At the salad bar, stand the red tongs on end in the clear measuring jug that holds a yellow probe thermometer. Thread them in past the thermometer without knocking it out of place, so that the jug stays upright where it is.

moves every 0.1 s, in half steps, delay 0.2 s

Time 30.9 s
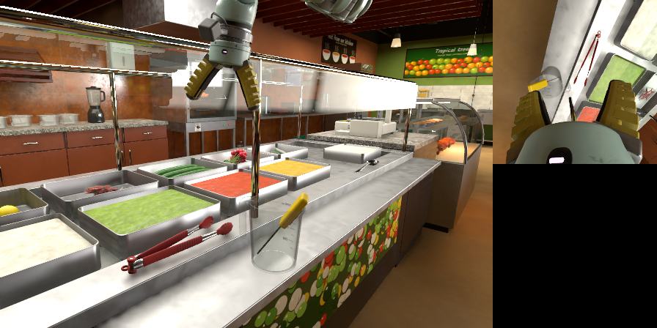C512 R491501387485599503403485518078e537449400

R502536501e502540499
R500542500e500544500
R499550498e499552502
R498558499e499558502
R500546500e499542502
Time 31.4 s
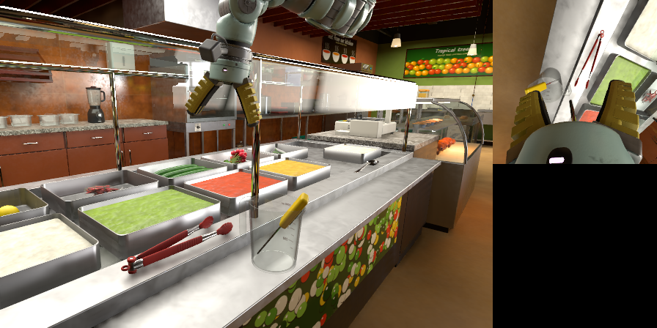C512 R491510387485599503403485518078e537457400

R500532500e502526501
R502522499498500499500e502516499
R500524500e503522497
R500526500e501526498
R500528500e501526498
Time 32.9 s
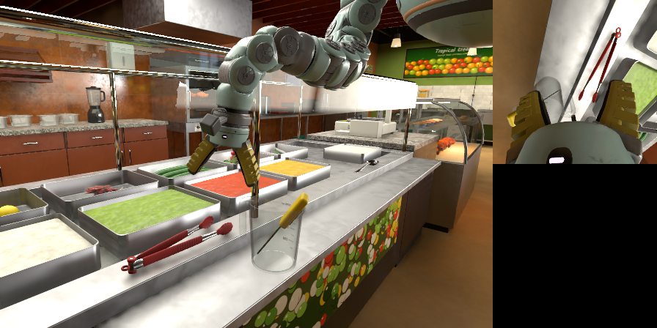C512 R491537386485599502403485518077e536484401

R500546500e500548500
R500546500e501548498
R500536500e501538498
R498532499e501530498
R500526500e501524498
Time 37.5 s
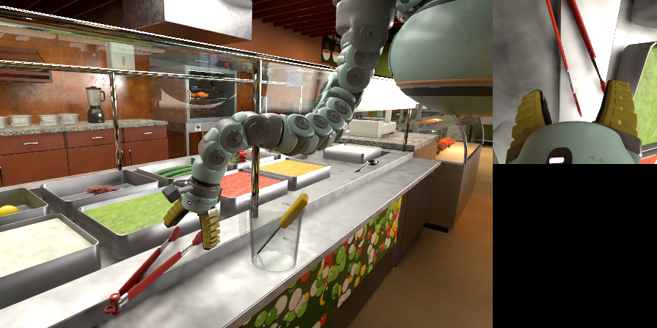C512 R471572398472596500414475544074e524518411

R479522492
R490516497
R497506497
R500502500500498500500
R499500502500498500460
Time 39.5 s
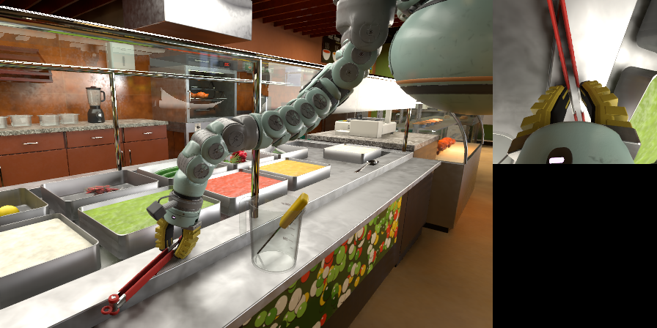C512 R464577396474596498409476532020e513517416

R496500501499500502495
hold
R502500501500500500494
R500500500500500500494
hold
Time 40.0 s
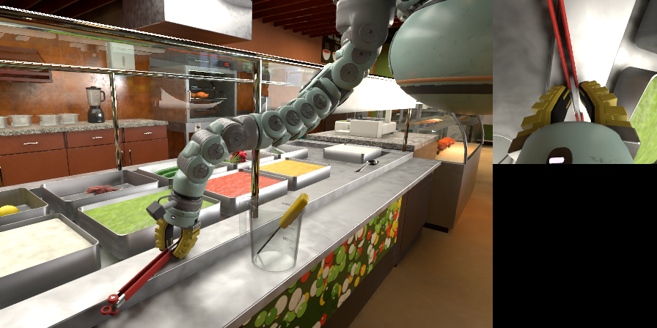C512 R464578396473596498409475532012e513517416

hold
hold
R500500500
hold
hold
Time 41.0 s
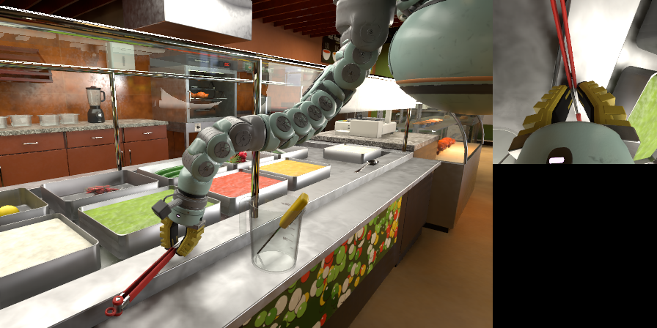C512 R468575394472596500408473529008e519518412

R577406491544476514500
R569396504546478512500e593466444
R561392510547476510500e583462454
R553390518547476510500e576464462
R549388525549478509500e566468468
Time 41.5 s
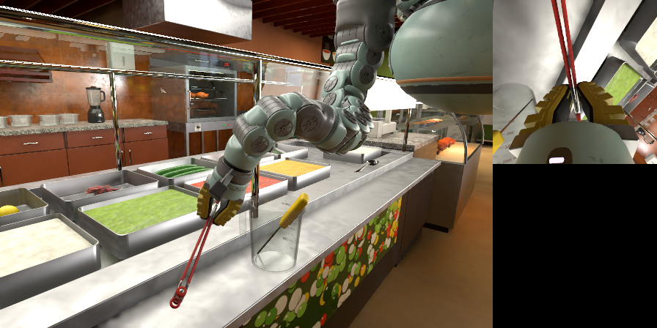C512 R487553391458587525410457498006e546513394

R542388530549478509500
R534394534548476506500
R530400535550478507500
R526408534550478507500
R523420529550478505500
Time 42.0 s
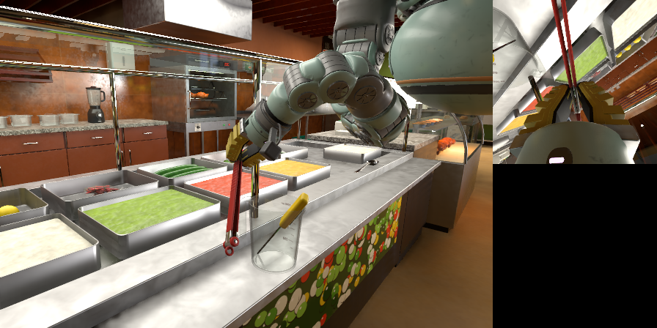C512 R499525398444568547418459460006e563505387

R520434526550480505500
R516450517548480505500
R513464512543482503500
R509478506532488502500
R506490502522492502500e520510511
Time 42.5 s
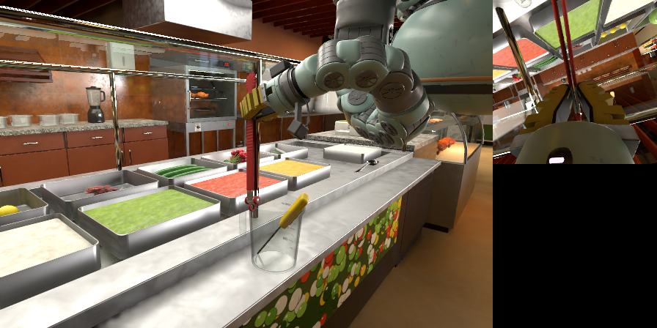C512 R505506405431541559430481431006e574505387

R504496499512496501500e514506508
hold
hold
hold
R506514500502500499500
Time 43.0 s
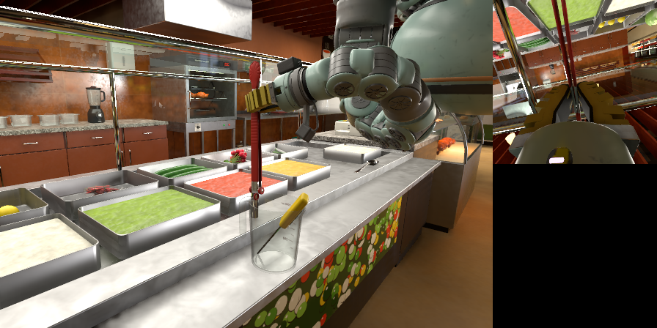C512 R507503405426530560436493424006e577508389

R513528497505498497500
R514540495505496495500
R507544496503496497500
R503548495503496497500
R502550494503496497500
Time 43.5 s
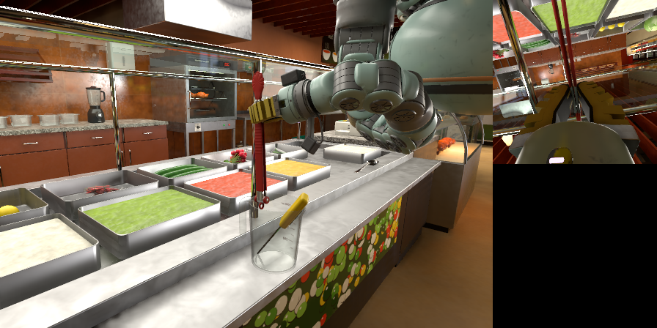C512 R509509405425529560437497422006e579511391

R502550494503494497500
R501548496501494496500e510516517
R503550497501496496500e509514515
R502550499501496496500
R501548498503494497500
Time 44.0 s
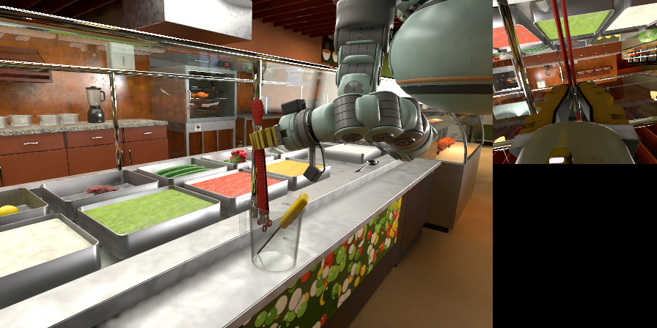C512 R509522403424530557440501420006e581518396

R501548498503494497500
R501544496501496496500
R501540498501496496500
R500534500501496496500
R500528500
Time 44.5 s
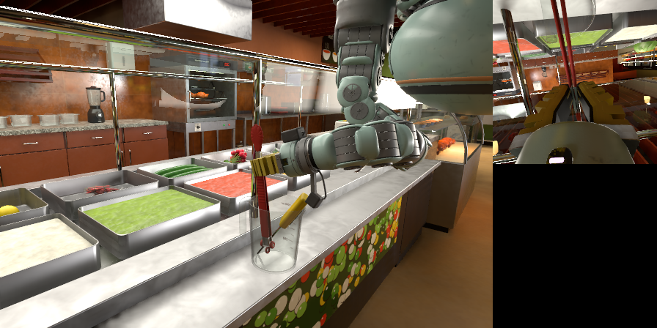C512 R510535403422531555444504417006e582523400

R501520498501498498500
R498514499
hold
R500502500
hold
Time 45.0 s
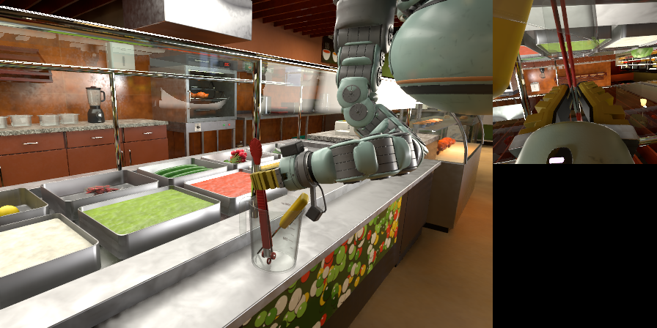C512 R510541403422532553445506416006e582526402

hold
R500500500500498500540
R500500500500498500540
R500500500500500500540
R500500500500502500540
R500500500500500500540
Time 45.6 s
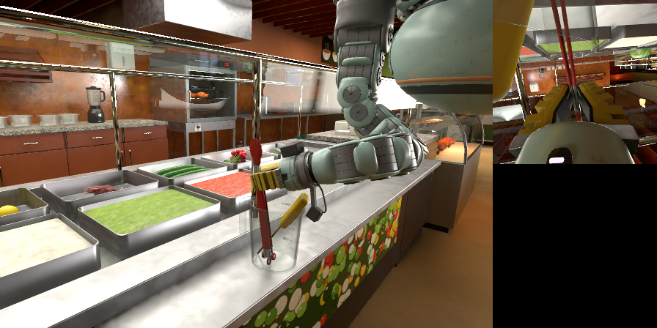C512 R510541403421532553446506416006e582526402

R500498500500500500540
R500498500500500500538
hold
hold
hold
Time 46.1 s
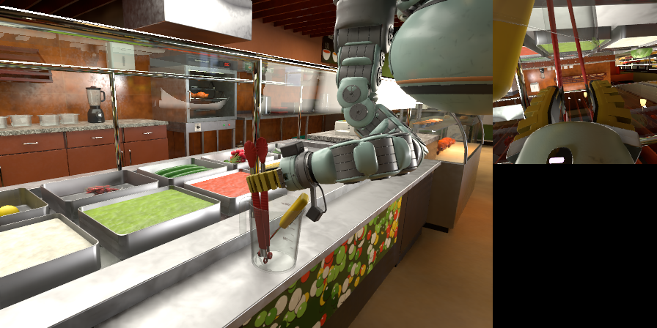C512 R510541403422532553446505416048e582526402

R502500499500500500523
R510492492
R523482485
R536470474
R547462469
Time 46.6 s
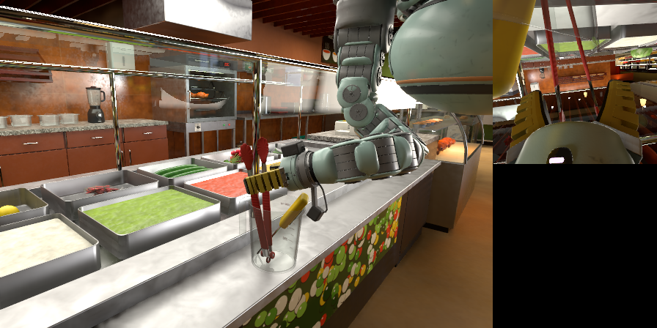C512 R511541402422532553446506416079e582526401

R552460466
R550462466
R540468473
R528476480
R514488493
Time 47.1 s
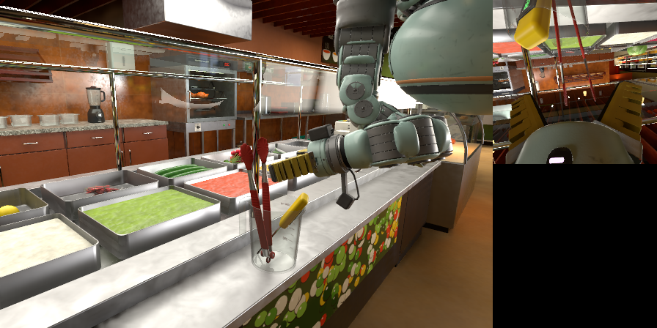C512 R523531394421532553446505416087e589520398

R505496497
hold
hold
hold
hold
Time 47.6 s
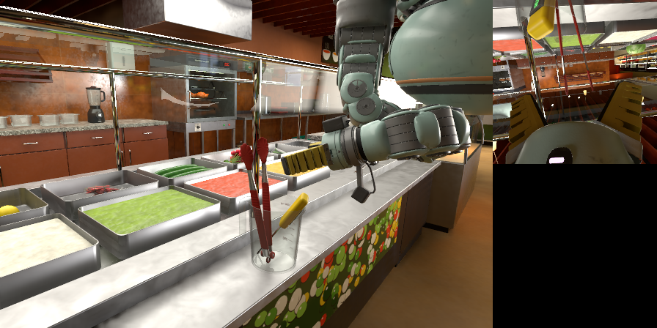C512 R526528392421532553446506416087e591518396

hold
hold
hold
hold
hold
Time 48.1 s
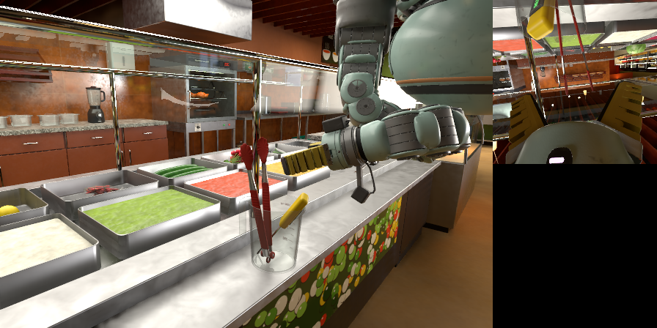C512 R526528392421532553446506416087e591518396

done
